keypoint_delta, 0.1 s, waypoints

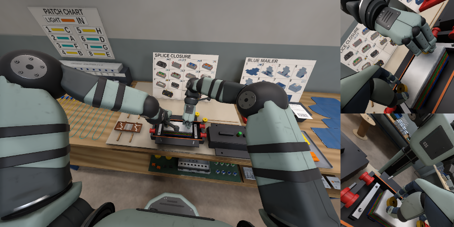R 97 483 341, 1 100 0, -27 0 -96, 9, tips 12 24 104, 13 55 105, 5 36 60, -8 34 53. L -14 482 350, 0 100 0, -31 0 -95, 10, tips 13 -24 105, 13 -57 106, 5 -37 62, -8 -34 55. Base. Head 6 49. Camera 582, 0 75 66, 100 0 0

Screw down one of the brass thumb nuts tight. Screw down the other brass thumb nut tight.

R500501500505499488495500513t502512497i502488496m500500497r500500499 L499501501497499514504499486t500491497i502513496m500500498r500500498 B500500500 E501500
